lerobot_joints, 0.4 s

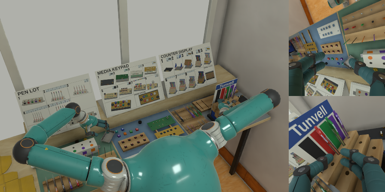R joints 71 115 -109 125 -15 -66 -100, 382 -641 164, 70 -65 -30, -70 -53 -48, 14, tips 0 -16 146, 12 15 147, -12 15 146. L joints 109 84 -91 117 125 -56 -65, 421 160 235, 1 -50 -86, 34 82 -47, 50, tips 0 34 145, 12 -33 147, -12 -32 146. Torso joints 462. Base. Camera -542 394 1259, 69 -35 -63, -45 -89 0
{"right_j1.pos": 70.7, "right_j2.pos": 114.7, "right_j3.pos": -109.0, "right_j4.pos": 125.5, "right_j5.pos": -15.2, "right_j6.pos": -65.7, "right_j7.pos": -99.7, "right_grip.pos": 11, "right_thumb_x.pos": 0.0, "right_thumb_y.pos": -15.9, "right_thumb_z.pos": 145.7, "right_index_x.pos": 11.5, "right_index_y.pos": 15.4, "right_index_z.pos": 146.8, "right_middle_x.pos": -11.5, "right_middle_y.pos": 14.5, "right_middle_z.pos": 146.1, "left_j1.pos": 108.6, "left_j2.pos": 84.5, "left_j3.pos": -91.0, "left_j4.pos": 116.6, "left_j5.pos": 125.0, "left_j6.pos": -56.2, "left_j7.pos": -65.0, "left_grip.pos": 39, "left_thumb_x.pos": 0.0, "left_thumb_y.pos": 34.0, "left_thumb_z.pos": 145.2, "left_index_x.pos": 11.5, "left_index_y.pos": -32.9, "left_index_z.pos": 146.6, "left_middle_x.pos": -11.5, "left_middle_y.pos": -32.5, "left_middle_z.pos": 146.2, "t1.pos": 462.1, "forward.pos": 0.0, "left.pos": 0.0, "turn_left.pos": 0.0}

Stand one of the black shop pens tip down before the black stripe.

{"right_j1.pos": 82.9, "right_j2.pos": 120.4, "right_j3.pos": -106.6, "right_j4.pos": 127.3, "right_j5.pos": 18.5, "right_j6.pos": -54.2, "right_j7.pos": -96.4, "right_grip.pos": 11, "right_thumb_x.pos": 0.0, "right_thumb_y.pos": -15.4, "right_thumb_z.pos": 145.6, "right_index_x.pos": 11.5, "right_index_y.pos": 14.9, "right_index_z.pos": 146.8, "right_middle_x.pos": -11.5, "right_middle_y.pos": 14.7, "right_middle_z.pos": 146.1, "left_j1.pos": 108.7, "left_j2.pos": 84.5, "left_j3.pos": -90.9, "left_j4.pos": 116.6, "left_j5.pos": 124.9, "left_j6.pos": -56.3, "left_j7.pos": -64.9, "left_grip.pos": 39, "left_thumb_x.pos": 0.0, "left_thumb_y.pos": 33.7, "left_thumb_z.pos": 145.4, "left_index_x.pos": 11.5, "left_index_y.pos": -32.3, "left_index_z.pos": 146.5, "left_middle_x.pos": -11.5, "left_middle_y.pos": -32.8, "left_middle_z.pos": 146.3, "t1.pos": 461.7, "forward.pos": 0.0, "left.pos": -0.1, "turn_left.pos": 0.0}
